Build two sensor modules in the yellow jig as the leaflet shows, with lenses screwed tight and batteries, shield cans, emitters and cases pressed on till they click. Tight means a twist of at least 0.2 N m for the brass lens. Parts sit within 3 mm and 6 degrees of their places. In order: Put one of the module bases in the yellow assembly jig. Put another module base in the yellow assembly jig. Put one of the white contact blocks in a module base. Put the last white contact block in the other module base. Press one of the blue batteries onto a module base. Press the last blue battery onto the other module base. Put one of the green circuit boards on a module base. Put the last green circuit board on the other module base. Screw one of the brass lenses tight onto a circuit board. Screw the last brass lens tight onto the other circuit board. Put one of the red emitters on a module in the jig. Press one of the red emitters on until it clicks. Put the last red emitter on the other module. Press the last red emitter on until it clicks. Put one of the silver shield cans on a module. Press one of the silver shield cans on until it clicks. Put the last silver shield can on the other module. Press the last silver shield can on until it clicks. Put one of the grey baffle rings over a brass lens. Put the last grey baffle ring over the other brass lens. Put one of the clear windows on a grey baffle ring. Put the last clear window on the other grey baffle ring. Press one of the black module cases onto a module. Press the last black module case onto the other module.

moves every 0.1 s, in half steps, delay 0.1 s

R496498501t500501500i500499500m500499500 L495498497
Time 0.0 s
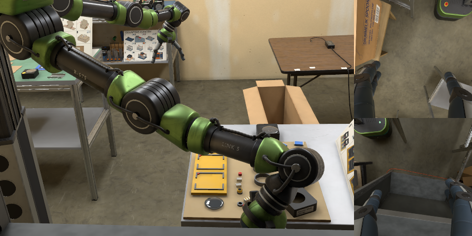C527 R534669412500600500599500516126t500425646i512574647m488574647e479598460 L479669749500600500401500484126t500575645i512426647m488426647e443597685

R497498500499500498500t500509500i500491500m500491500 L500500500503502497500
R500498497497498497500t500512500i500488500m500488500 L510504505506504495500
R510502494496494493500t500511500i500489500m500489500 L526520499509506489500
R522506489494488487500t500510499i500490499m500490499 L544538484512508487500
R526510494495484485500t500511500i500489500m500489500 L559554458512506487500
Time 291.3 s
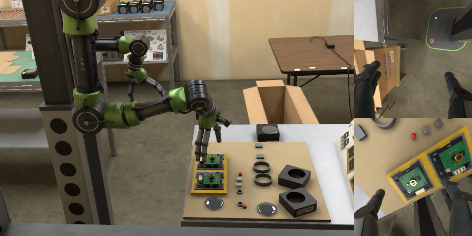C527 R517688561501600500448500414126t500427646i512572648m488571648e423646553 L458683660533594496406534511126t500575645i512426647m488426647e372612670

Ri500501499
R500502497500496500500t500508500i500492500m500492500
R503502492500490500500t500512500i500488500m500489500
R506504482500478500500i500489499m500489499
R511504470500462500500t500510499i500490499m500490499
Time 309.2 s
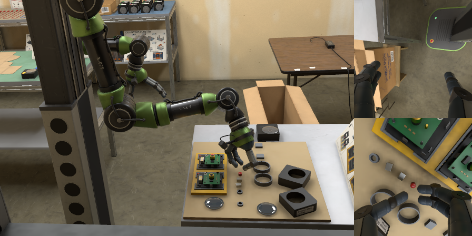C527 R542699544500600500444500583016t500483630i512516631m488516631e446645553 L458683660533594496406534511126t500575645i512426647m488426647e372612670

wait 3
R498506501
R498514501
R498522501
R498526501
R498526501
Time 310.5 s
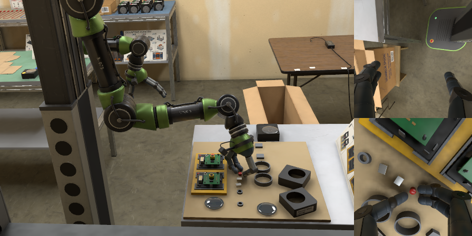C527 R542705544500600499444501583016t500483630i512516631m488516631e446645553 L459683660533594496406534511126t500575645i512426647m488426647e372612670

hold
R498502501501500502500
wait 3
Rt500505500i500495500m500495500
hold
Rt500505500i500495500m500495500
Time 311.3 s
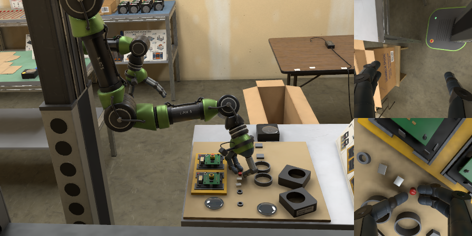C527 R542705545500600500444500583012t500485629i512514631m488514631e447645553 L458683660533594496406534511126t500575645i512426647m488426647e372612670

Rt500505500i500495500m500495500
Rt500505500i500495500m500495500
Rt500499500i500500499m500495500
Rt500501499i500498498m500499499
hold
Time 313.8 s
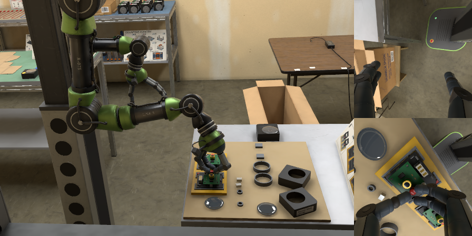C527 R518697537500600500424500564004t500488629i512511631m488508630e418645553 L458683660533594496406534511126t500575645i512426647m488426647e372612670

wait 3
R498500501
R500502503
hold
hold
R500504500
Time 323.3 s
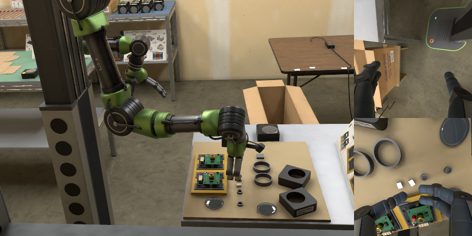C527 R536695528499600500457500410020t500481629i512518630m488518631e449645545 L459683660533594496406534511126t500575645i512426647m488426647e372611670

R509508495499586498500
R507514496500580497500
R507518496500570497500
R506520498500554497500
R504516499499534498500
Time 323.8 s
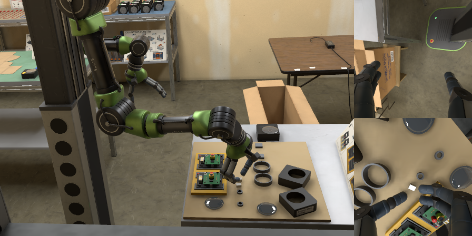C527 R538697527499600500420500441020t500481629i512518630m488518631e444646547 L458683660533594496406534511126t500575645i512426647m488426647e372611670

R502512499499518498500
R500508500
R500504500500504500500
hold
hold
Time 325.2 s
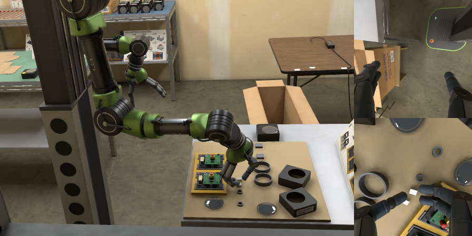C527 R538701527500600500413500451020t500481629i512518630m488518631e442646548 L458683660533594496406534511126t500575645i512426647m488426647e372611670

R498518501
R500514500
hold
hold
hold
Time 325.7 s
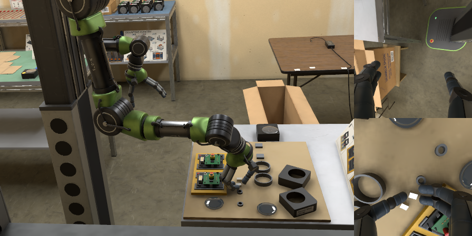C527 R538704527500600500413500451020t500481629i512518630m488518631e442646548 L458683660533594496406534511126t500575645i512426647m488426647e372611670

Rt500504500i500496500m500496500
Rt500505500i500495500m500495500
Rm500495500
Rt500505500i500495500m500495500
Rt500505500i500495500m500495500
R498500501t500505500i500495500m500495500
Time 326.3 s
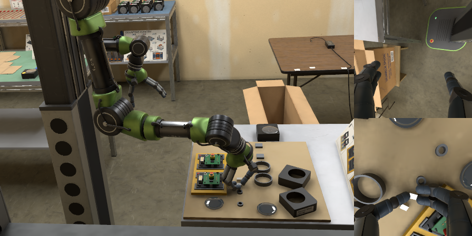C527 R538704527500600500413500451008t500487629i512513630m488513631e442646548 L458683660533594496406534511126t500575645i512426647m488426647e372611670

Rt500499500i500495500m500500499
Ri500495500m500500499
Ri500495500
Rt500503499i500500499m500497499
R500500500500498500500
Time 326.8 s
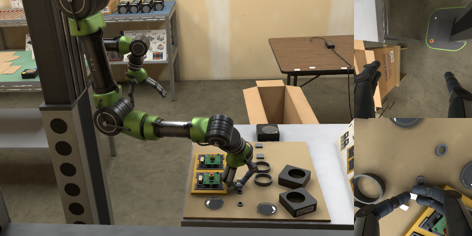C527 R538704527500600500413500451005t500487629i512505631m488513631e442646548 L458683660533594496406534511126t500575645i512426647m488426647e372611670

R500500500500494500500
R501500502500490500500
R505500503500480500500
R508500506500472500500
R512500508500464500500
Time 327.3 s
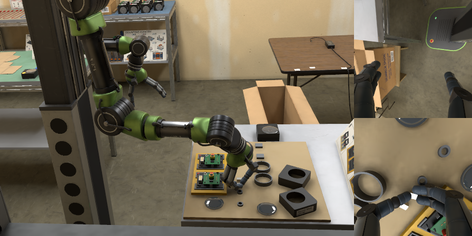C527 R539704527500600500417500445004t500489629i512507630m488513631e443646548 L458683660533594496406534511126t500575645i512426647m488426647e372611670

R512502508500460500500
R513502510500458500500
R513502510500458500500
R513500510500458500500
R512500508500462500500
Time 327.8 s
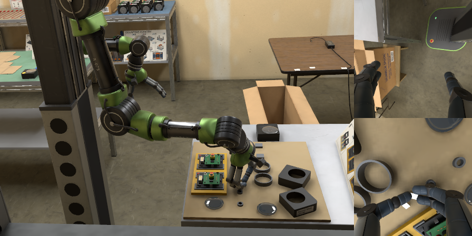C527 R541704529500600499434500425004t500489629i512507630m488513632e448645546 L458683660534594496406534511126t500575645i512426647m488426647e372611670

R509500508500468500500
R508500506500476500500t500501500m500497498
R504500505t500501500m500499500
Rt500499500i500501500m500501500
Rt500497500i500503500m500502500
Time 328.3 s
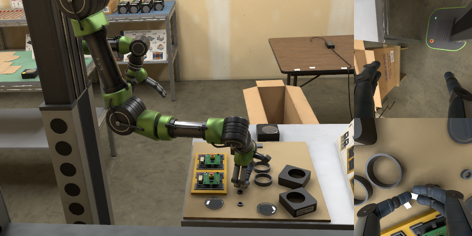C527 R543704530501600499449500414004t500489629i512507630m488514632e452644545 L458683660533594496406534511126t500575645i512426647m488426647e372611670

Rt500496500i500504500m500504500
Rt500495500i500505500m500505500
Rt500494500i500508500
Ri500507501m500502499
Rm500500499
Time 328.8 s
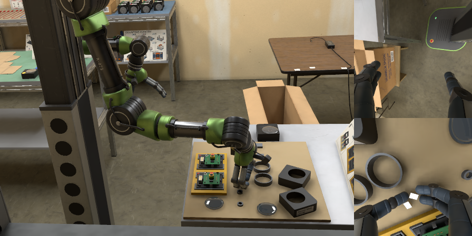C527 R543704530501600499449500414018t500482629i512516630m488519632e453644545 L458683660533594496406534511126t500575645i512426647m488426647e372611670

hold
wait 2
R499502498500498500500
R499504498501498502500
R499504498501496502500
R499504498
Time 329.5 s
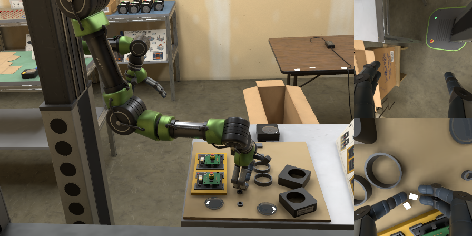C527 R543705530500600500450500413020t500481629i512518630m488518631e453644544 L458683660533594496406534511126t500575645i512426647m488426647e372611670

R500504500
R500504500
hold
R498502501
hold
Rt500499501
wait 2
Rt500504501i500495500m500495500
hold
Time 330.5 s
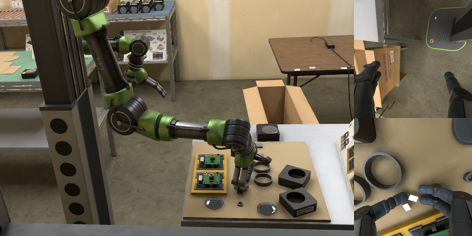C527 R543706530500600500451500413019t500481629i512518630m488518631e453644544 L458683660533594496406534511126t500575645i512426647m488426647e372611670

Rt500504501i500495500m500495500
Rt500505500i500495500m500495500
Rt500505500i500495500m500495500
Rt500500499i500495500m500500499
Rt500499500i500495500m500500499
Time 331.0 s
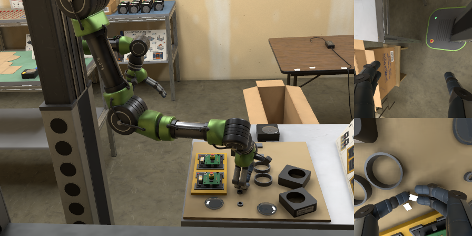C527 R543705530500600500451500413009t500486630i512511631m488513632e454644544 L458683660533594496406534511126t500575645i512426647m488426647e372611670

Ri500495500
Rt500502499i500500499m500497499
hold
hold
Rt500502500
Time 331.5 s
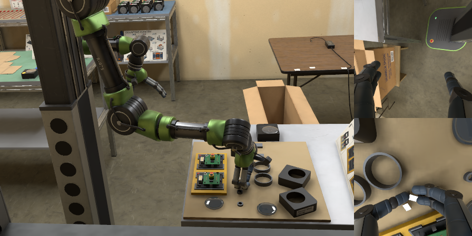C527 R543706530500600500451500413008t500485629i512507630m488513631e454644544 L458683660533594496406534511126t500575645i512426647m488426647e372611670

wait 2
R497494500
R494484500500504500500
R485466497500512500500
R469448495500524500500
R448440492500540500500
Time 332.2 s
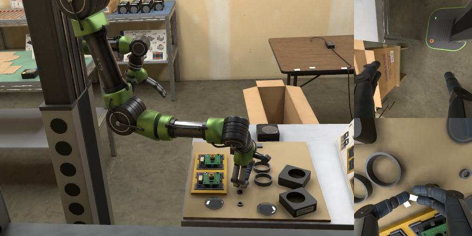C527 R541702529500600500447500415008t500486630i512508630m488513631e451644545 L459683660533594496406534511126t500575645i512426647m488426647e372611670

R427440491500556500500
R413452490500568500500
R406466488500574500500
R409484488500574500500
R417496489500568500500
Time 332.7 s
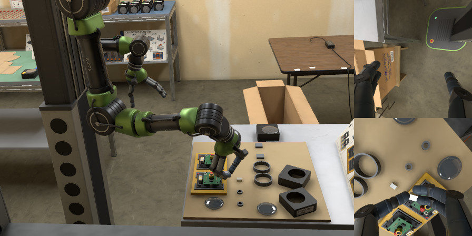C527 R525693527500600500416500446008t500486630i512508630m488513631e432646552 L458683660533594496406534511126t500575645i512426647m488426647e372611670

R434508490500554500500
R452516493498538501500
R473518496498522501500
R486518499
R496512498
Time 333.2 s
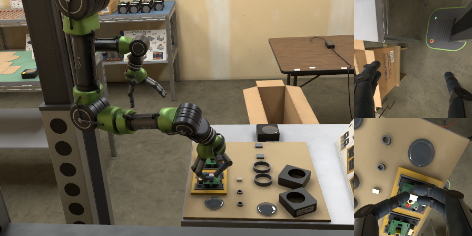C527 R516695526500600500405500470008t500486630i512508630m488513631e422646557 L458683660534594496406534511126t500575645i512426647m488426647e372611670

hold
R500504500
hold
hold
hold
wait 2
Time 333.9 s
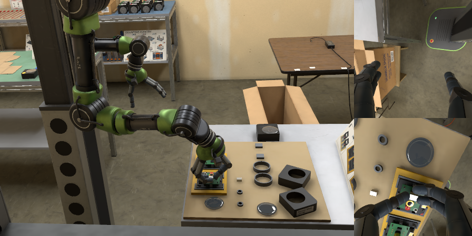C527 R516696526500600500405500470008t500486630i512508630m488513631e421646557 L458683660533594496406534511126t500575645i512426647m488426647e372611670

hold
R500500503
R501502504
R501504504
hold
R501506502
R500506500
R500506500
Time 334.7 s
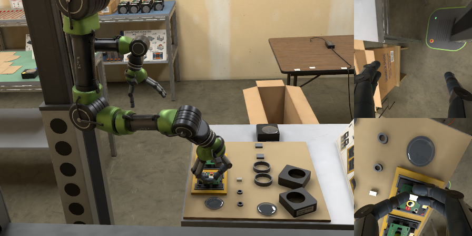C527 R516697527500600500405500470008t500486630i512508630m488513631e421646557 L458683660533594496406534511126t500575645i512426647m488426647e372611670

R500506500
hold
hold
hold
hold
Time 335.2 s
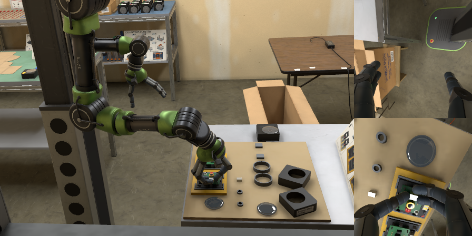C527 R516698526500600500405500470008t500486629i512508630m488513631e421646557 L458683660533594496406534511126t500575645i512426647m488426647e372611670

Rm500499499
Rt500499500m500499500
Rt500498500i500502500m500502500
Rt500497500i500503500m500503500
Rt500496500i500505500m500504500
Rt500497500i500506500
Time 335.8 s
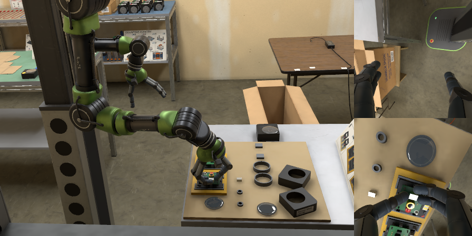C527 R516698526500600500405500470012t500483630i512510630m488515631e421646557 L458683660533594496406534511126t500575645i512426647m488426647e372611670

Rt500499500i500506501
hold
R500496500m500500499
R500490500
R500484500i500501500
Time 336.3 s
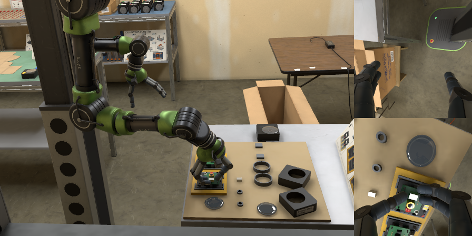C527 R516698527500600500405500470018t500482630i512516631m488517631e421646557 L458683660533594496406534511126t500575645i512426647m488426647e372611670

R503484500
R510486499
R520492499
R524496498
R523502499
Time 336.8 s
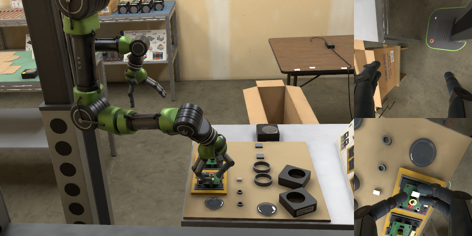C527 R518696526500600500405500470018t500482630i512517631m488517631e422646556 L458683660534594496406534511126t500575645i512426647m488426647e372611670

R516504497
R509506498
R503508500
R500512500
R500514500
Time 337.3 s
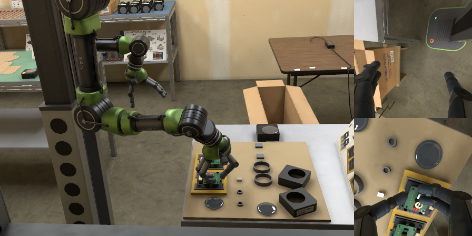C527 R520697526500600500405500470018t500482630i512517631m488517630e425646555 L458683660533594496406534511126t500575645i512426647m488426647e372611670

R500516500
R500518500
R500518500m500500503
R501518502
Rm500501505
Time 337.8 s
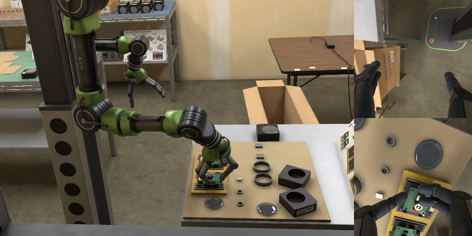C527 R520698526500600500405500470018t500482630i512517631m488516627e425646555 L458683660534594496407534511126t500575645i512426647m488426647e372611670

Rm500501506
hold
Rm500502507
Rm500502508
hold
R501510502m500502508
R501502502m500503508
R501496502
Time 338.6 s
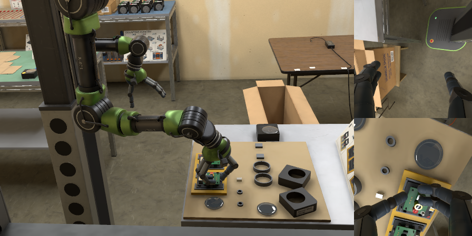C527 R520697526499600500405499470018t500482630i512517631m488516629e426646555 L458683660534594496407534511126t500575645i512426647m488426647e372611670

R501492502m500504507
R505486503
R512482508m500504504
R530484517t500499500i500501500m500504501
R556494529m500501497
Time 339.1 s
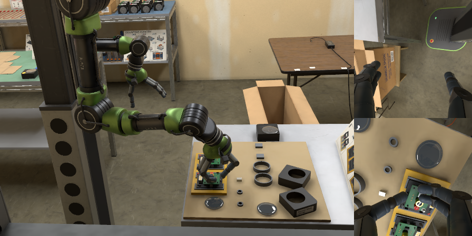C527 R521695526499600500405499470019t500482630i512517631m488519636e426646555 L458683660533594496406534511126t500575645i512426647m488426647e372612670

R578508539m500499495
R589524543i500501500
R581528539m500499497
R560526530
R537516519500500497500
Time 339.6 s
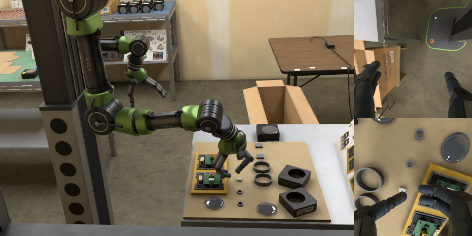C527 R536698533499600500405499470020t500481630i512518631m488518631e437646551 L458683660533594496406534511126t500575645i512426647m488426647e372611670

R518508511
R507504505
hold
hold
hold
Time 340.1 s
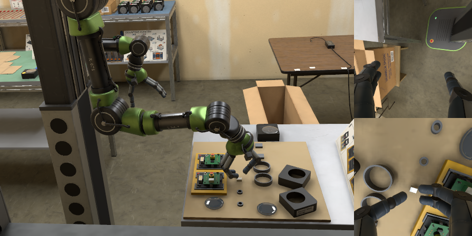C527 R539699535500600500405500470020t500481630i512518631m488518631e439646550 L458683660533594496406534511126t500575645i512426647m488426647e372611670

hold
hold
hold
R499504498
R499512498
R499518498
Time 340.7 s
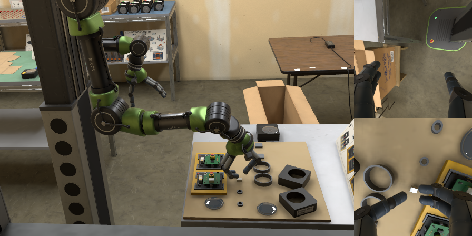C527 R539700535500600500405500470020t500481630i512518631m488518631e439646550 L458683660533594496406534511126t500575645i512426647m488426647e372611670

R500520497
R499520498
R499518498
R499514498
hold
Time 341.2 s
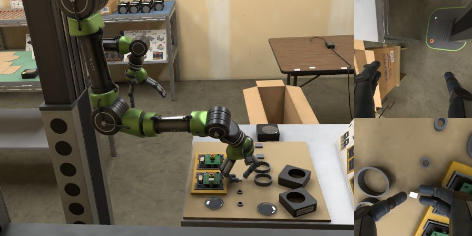C527 R539704535500600500405500470020t500481630i512518631m488518631e439646550 L458683660533594496406534511126t500575645i512426647m488426647e372611670

hold
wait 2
Rt500505500i500495500m500495500
hold
Rt500505500i500495500m500495500
R498500501t500505500i500495500m500495500
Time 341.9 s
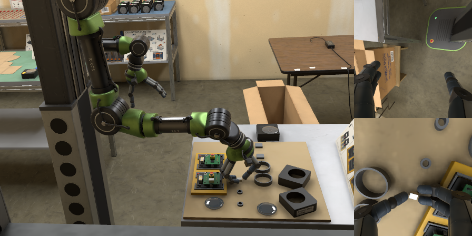C527 R539704535500600500405500470014t500484630i512515631m488515631e439646550 L458683660533594496406534511126t500575645i512426647m488426647e372611670

Rt500505500i500495500m500495500
Rt500503500i500495500m500499500
Rt500499500i500495500
Ri500495500m500500499
Rt500503499i500500499m500498499
